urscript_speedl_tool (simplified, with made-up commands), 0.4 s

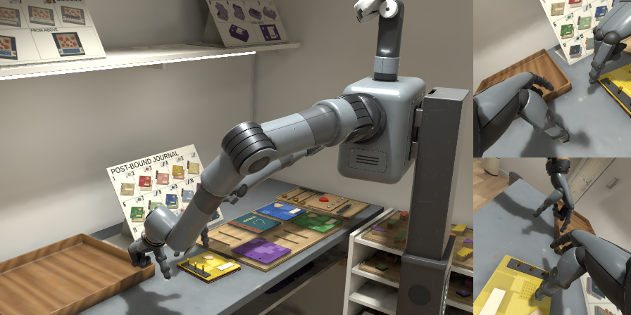R -116 725 1576, -1 100 -4, -82 -3 -57, 62, tips 17 -7 124, 28 99 125, 6 44 75, -13 40 67. L -210 732 1446, 16 97 19, 78 0 -63, 62, tips 17 7 124, 28 -99 125, 6 -44 75, -13 -40 67. Base. Camera 806, 1 27 96, 100 -3 0

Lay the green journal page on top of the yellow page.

right: speedl(in_tool([-0.003, -0.001, 0.000, 0.00, 0.00, 0.00]), a=5)
right: rq_move(90)
right: set_thumb([0.000, 0.000, 0.000])
right: set_index([0.000, 0.000, 0.000])
right: set_middle([0.000, 0.000, 0.000])
right: set_ring([0.000, 0.000, 0.000])
left: speedl(in_tool([0.001, -0.002, 0.001, 0.00, 0.00, 0.00]), a=5)
left: rq_move(90)
left: set_thumb([0.000, 0.000, 0.000])
left: set_index([0.000, 0.000, 0.000])
left: set_middle([0.000, 0.000, 0.000])
left: set_ring([0.000, 0.000, 0.000])
set_base([0.017, -0.001, -0.279])
